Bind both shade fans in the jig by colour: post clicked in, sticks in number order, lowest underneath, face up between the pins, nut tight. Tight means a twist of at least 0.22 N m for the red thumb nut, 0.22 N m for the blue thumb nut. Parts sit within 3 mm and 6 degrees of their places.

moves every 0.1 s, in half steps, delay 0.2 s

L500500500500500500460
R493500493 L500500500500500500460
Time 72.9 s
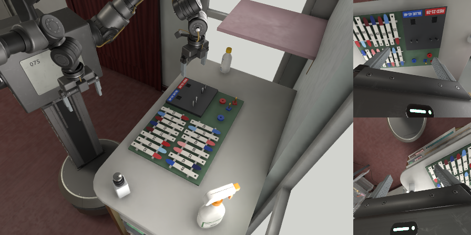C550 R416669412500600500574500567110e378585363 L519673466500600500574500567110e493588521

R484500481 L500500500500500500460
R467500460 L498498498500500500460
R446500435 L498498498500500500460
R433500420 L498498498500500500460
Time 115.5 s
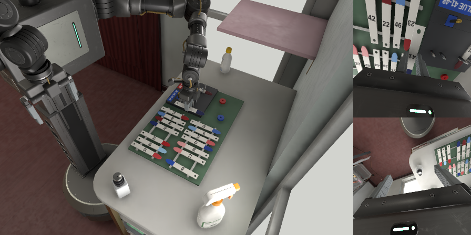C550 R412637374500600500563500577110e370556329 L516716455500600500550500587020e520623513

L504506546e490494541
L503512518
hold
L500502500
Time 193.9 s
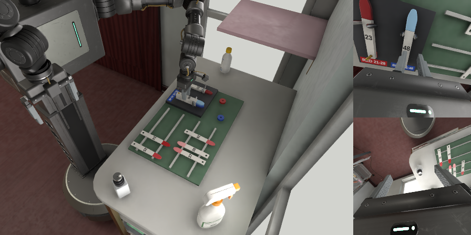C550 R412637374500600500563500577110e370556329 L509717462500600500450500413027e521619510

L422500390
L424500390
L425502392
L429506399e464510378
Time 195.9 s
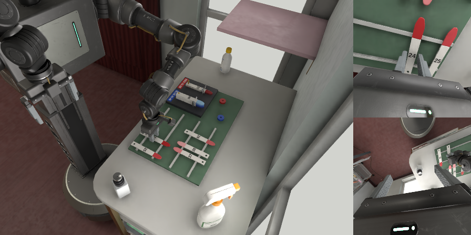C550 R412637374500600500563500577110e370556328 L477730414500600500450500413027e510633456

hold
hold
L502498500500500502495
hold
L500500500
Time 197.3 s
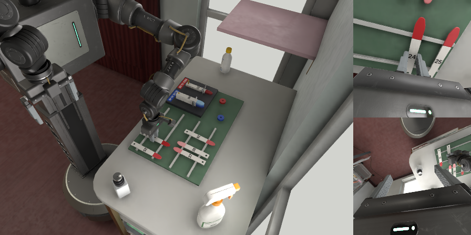C550 R412637374500600500563500577110e370556328 L477730414500600500450500413020e510632456

L532438544
L548454572e536454578
L563474591
L573490605
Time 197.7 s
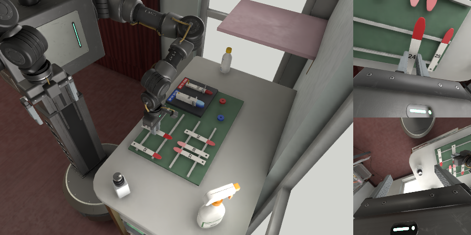C550 R412637374500600500563500577110e370556328 L481718421500600500450500413020e516622467

L576498610
L576500612
L576500612500500498500e503488634
L576500610e492488631
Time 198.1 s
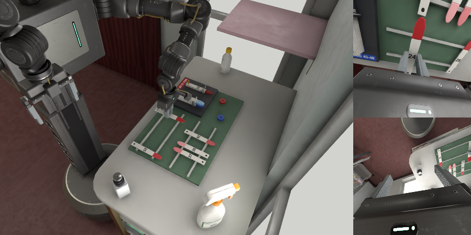C550 R413637374500600500563500577110e370556328 L496716443499600500450499413020e522620495

L576500610e482492625
Re500500502 L576500610e476492617
L576502610e471490606
L573500607502500500500e468494592
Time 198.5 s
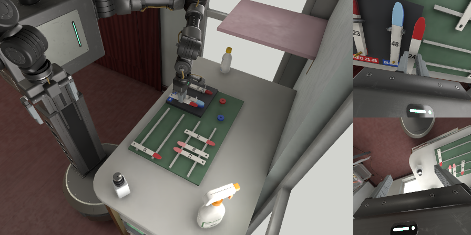C550 R412637374500600500563500577110e371555328 L513716467500600500450499413020e518617523

L565496593
L550500572
L532504546
L517510523
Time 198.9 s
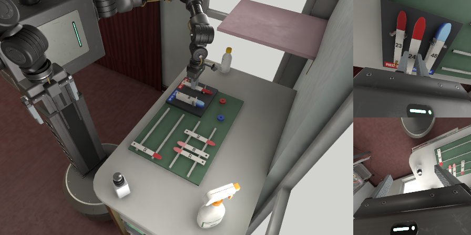C550 R412637375500600500563500577110e370556328 L527716489499600500451500413020e512616540

L506512508
hold
hold
hold
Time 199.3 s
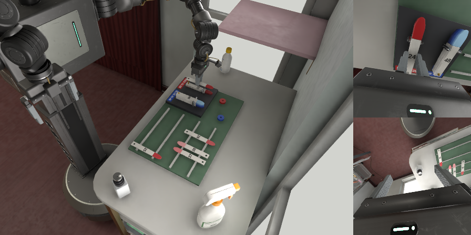C550 R412637374500600500563500577110e370556328 L531718494500600500450500413020e511617541

hold
L500504500
L500508498
L500514498
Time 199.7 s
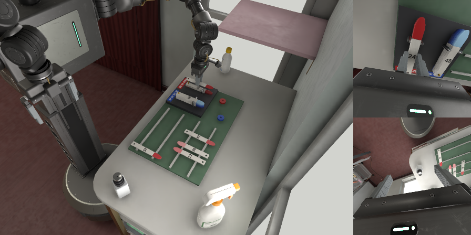C550 R412637374500600500563500577110e370556328 L531719494500600500450500413020e511617541

L500518500
L500526500
L500530500
L500524500
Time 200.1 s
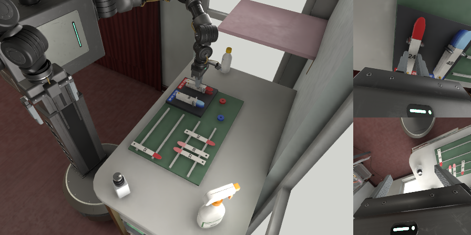C550 R412637374500600500563500577110e370556328 L531723493500600500450500413020e512619540

L500514500
hold
hold
L500502500500500500510
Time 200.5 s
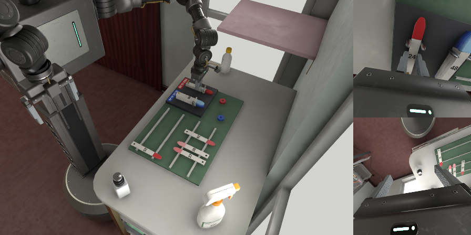C550 R412637374500600500563500577110e370556328 L531726493500600500450500413020e512621539

L500502500500500500507
hold
hold
L500492500
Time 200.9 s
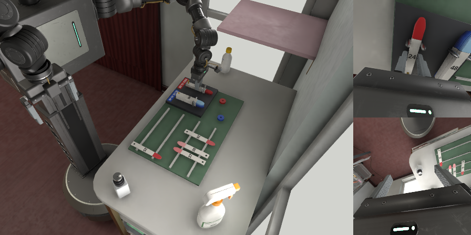C550 R412637374500600500563500577110e370556328 L531726493500600500450500413030e512621539

L500478500
L498466498
L496456496
L487462485
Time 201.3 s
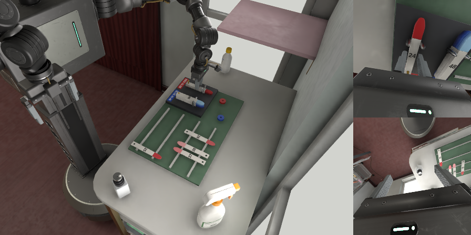C550 R412637374500600500563500577110e370556328 L531722493500600500450500413027e512619540

L476478463
L459494436e522494455
L442500411500500500500e530498426
L431498393e534500408
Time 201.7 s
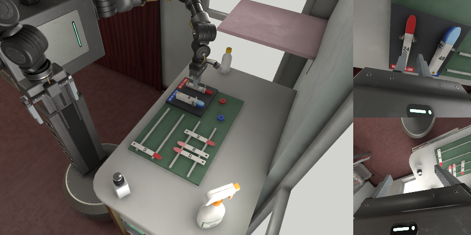C550 R412637375500600500563500577110e370556329 L526717486500600500451500413027e514617536

L424498388
L424500388
L424500390
L424500390
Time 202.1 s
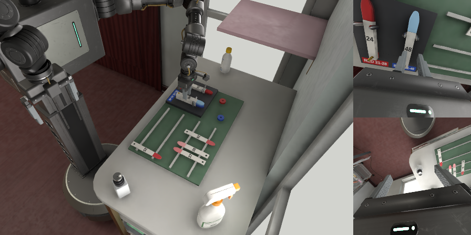C550 R412637374500600500563500577110e370556328 L510717462500600500450501413027e520618514

L422500388e501506364
L422500386e489506358
L422500386e479506363
L422500388500502502500
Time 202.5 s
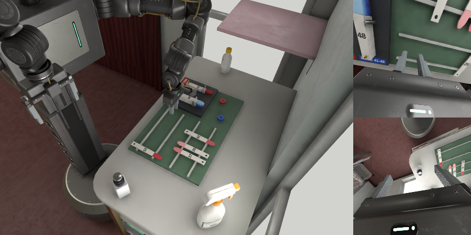C550 R412637374500600500563500577110e370556329 L494717438500600500451501413027e521620485

L424498390
L427500391
L431506397
L440520413
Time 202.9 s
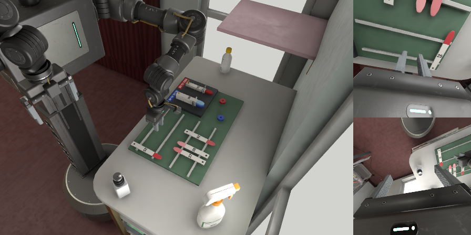C550 R412637374500600500563500577110e370556329 L478717414500600501450501414027e512623457

L455540434
L474546459
L491540484e483520483
L500526498e494512496
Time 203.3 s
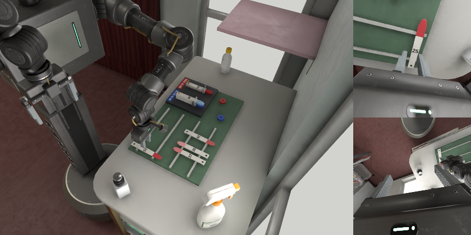C550 R412637374500600500563500577110e370556329 L468724399500600501450501414027e502629442

hold
hold
hold
hold
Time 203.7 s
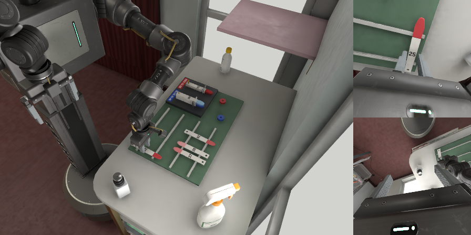C550 R412637374500600500563500577110e371556328 L468728399500600501450500414027e501631441

L500506500
L500514500
L498516502
L498514502
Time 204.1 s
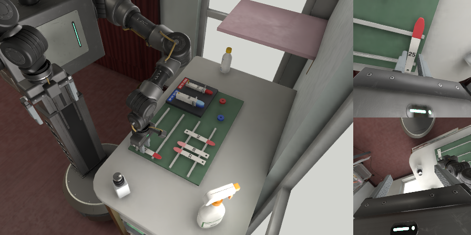C550 R412637374500600500563500577110e370556328 L468729399500600500450500414027e500632441

L500508500
hold
hold
hold
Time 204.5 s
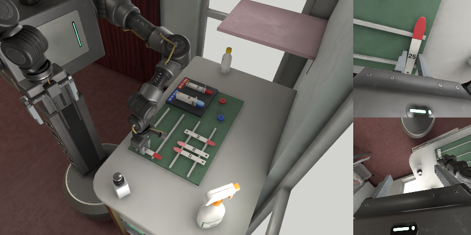C550 R412637374500600500563500577110e370556328 L468731399500600500450500414027e500633441

L500500500498500500495
hold
hold
hold
L500498500502500500495
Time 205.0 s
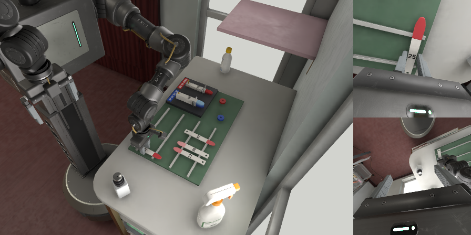C550 R412637374500600500563500577110e370556328 L468731399500600500450499414022e500633441

hold
hold
L500500502500500500495
L500494502
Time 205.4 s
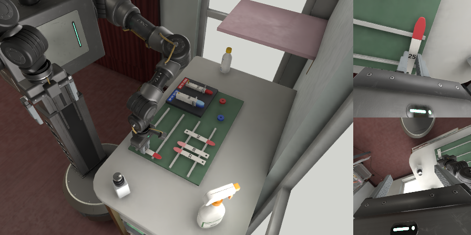C550 R412637374500600500563500577110e370556328 L468731399500600500450500414020e500633441

L500480502498500500504
L506460510
L517440525
L535438550502500500500
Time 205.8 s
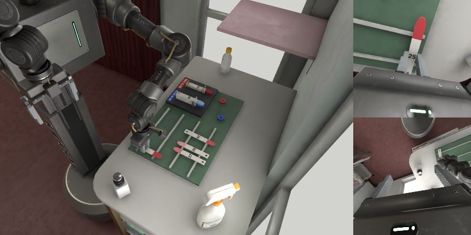C550 R412637374500600500563500577110e370556328 L468726400500600499450499414020e502630442

L552456578
L565478597e555474595
L573490609500500500500e554482613
L576498614e548486626
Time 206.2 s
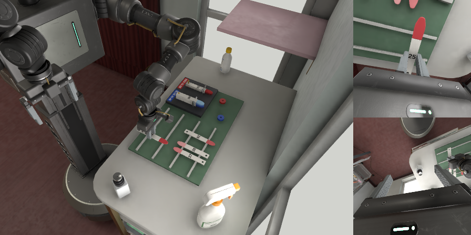C550 R412637374500600500563500577110e370556328 L478716414500600500450500414020e512622457

L576500614
L576500612
L576500614
L576500614
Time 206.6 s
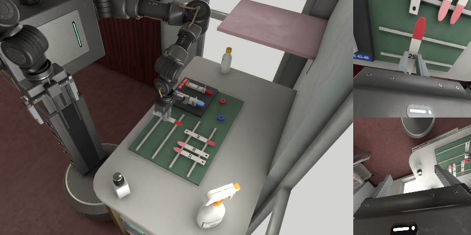C550 R412637374500600500563500577110e370556328 L494716439500600500450500414020e521620486

L576500614e495488632
L576500612e486484625
Re500500500 L578500612500498498500
L574500611
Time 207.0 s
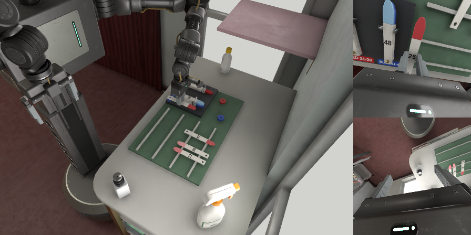C550 R412637374500600500563500577110e370556329 L511716464500600500450500414020e520617516

L573498609
L565502599502500500500
L552500576
L535504550
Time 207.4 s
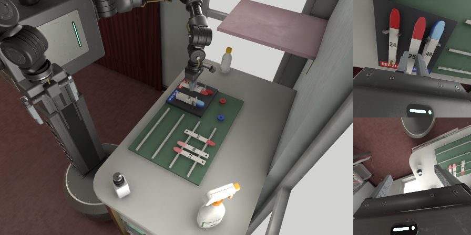C550 R412637375500600500563500577110e370556328 L526716486500600500450499413020e513616537

L517510523
L506510508
hold
hold
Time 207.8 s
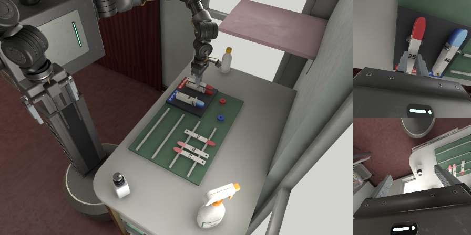C550 R412637374500600500563500577110e370556328 L531718493500600500450500413020e511617542

hold
L498504500
L498508500
L500514498
L500518498
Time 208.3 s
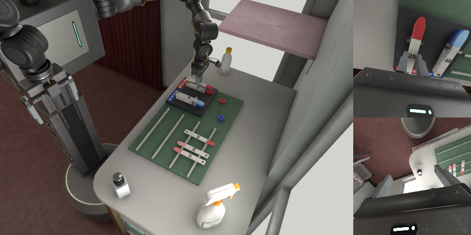C550 R412637374500600500563500577110e370556328 L531719494500600500450500413020e511618541

L500522500
L500524502
L500518500
L500510500
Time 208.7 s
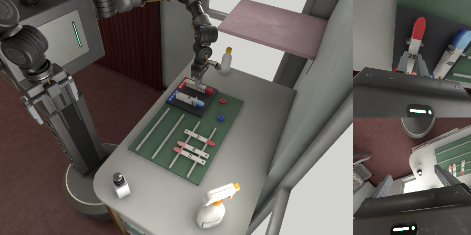C550 R412637374500600500563500577110e370556328 L531723493500600500450500413020e512620540

hold
hold
hold
L500502500
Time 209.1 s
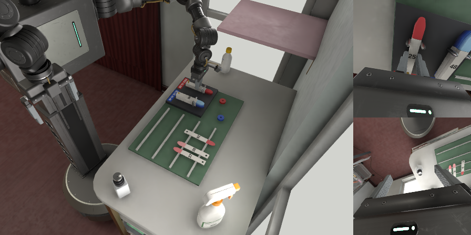C550 R412637374500600500563500577110e370556328 L531725493500600500450500413020e512620539

L500502500500500500510
L500500500500500500507
hold
hold
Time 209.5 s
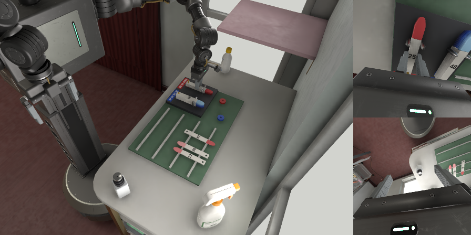C550 R412637374500600500563500577110e370556328 L531725493500600500450500413024e512620539

hold
L498488500
L498476498
L500466496
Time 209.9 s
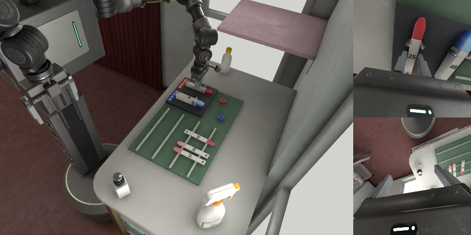C550 R412637374500600500563500577110e370556328 L531724493500600500450500413027e512620540

L500462490
L499472470
L497488444
L496498414e530492426
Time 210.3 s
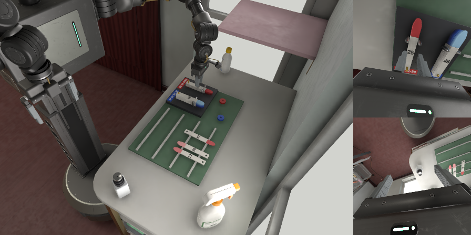C550 R412637375500600500563500577110e370556328 L530717490500600500450500413027e512617539

L495500392
L494500380
L492500374
L492498374
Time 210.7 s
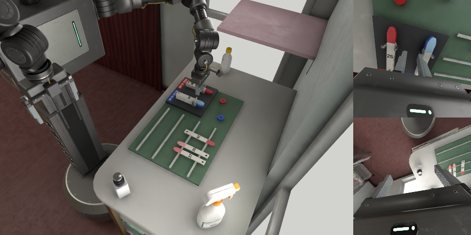C550 R412637374500600500563500577110e371556328 L530717469500600500450500413027e519617520

L492500374
L492500376500502500500
L492500374
L492506382e484504389
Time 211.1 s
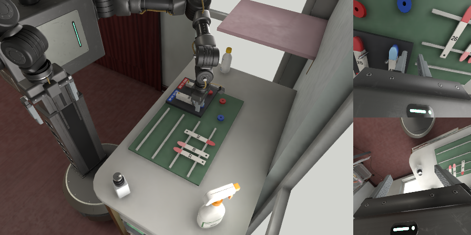C550 R412637374500600500563500577110e371555328 L528717442500600501450500414027e522619494

L493514398
L496530422
L498546450
L499544476
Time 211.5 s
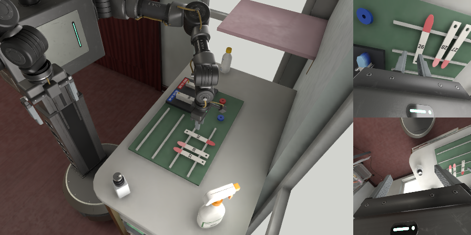C550 R412637374500600500563500577110e370556328 L527720420500600501449501414027e518622472

L500530494
L500516500
hold
hold
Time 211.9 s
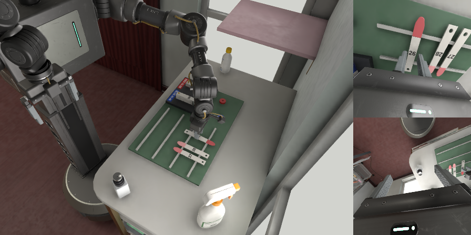C550 R412637374500600500563500577110e370556328 L527728417500600501449500414027e516627467

hold
L502506498
L502514498
L500516500
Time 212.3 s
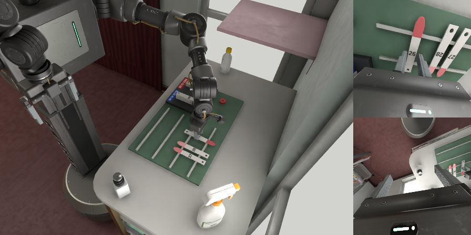C550 R412637374500600500563500577110e370556328 L527728416500600500449500414027e516628467

L500512500
L498506500
L498502500
hold
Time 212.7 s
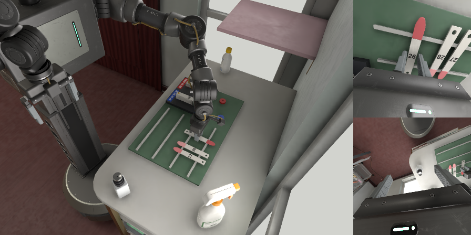C550 R412637374500600500563500577110e370556328 L527731416500600500449500414027e515629467

hold
L500500500500500500495
hold
hold
L500500500500502500495
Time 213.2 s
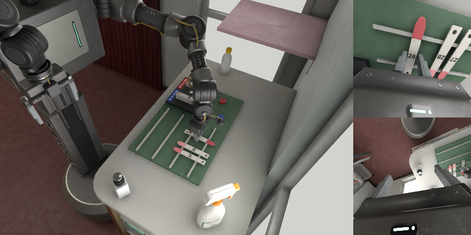C550 R412637374500600500563500577110e370556328 L527731416500600500449500414022e515629467

hold
hold
L500492500500498500495
L500482502
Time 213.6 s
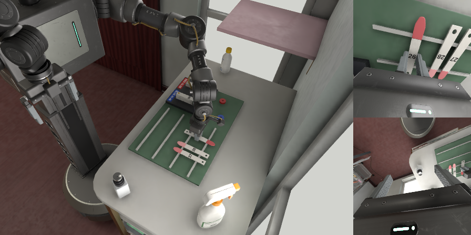C550 R412637374500600500563500577110e370556328 L527731416500600500449500414020e515629466

L500464510498500500504
L501444526
L503438552
L504450582
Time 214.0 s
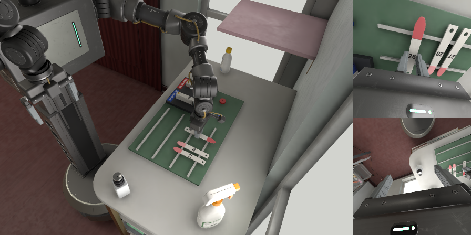C550 R412637374500600500563500577110e370556328 L527723418500600499449500414020e517624471

L505470606
L508488622e516482613
L508498630502498502500e506486618
L508500628e498490616
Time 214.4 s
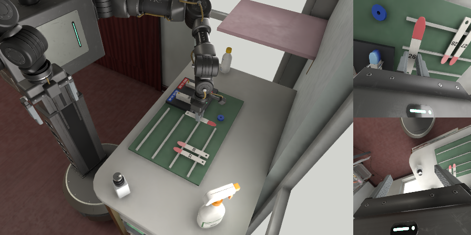C550 R412637374500600500563500577110e370556328 L528716440500600499449500414020e522618493

L506500630
L506500630
L506500626
L506500622
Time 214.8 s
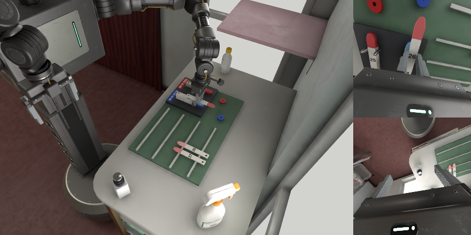C550 R412637374500600500563500577110e370556328 L530716467500600500450500413020e519617519

L505500608
L504500582500498498500
L503504554
L501510526
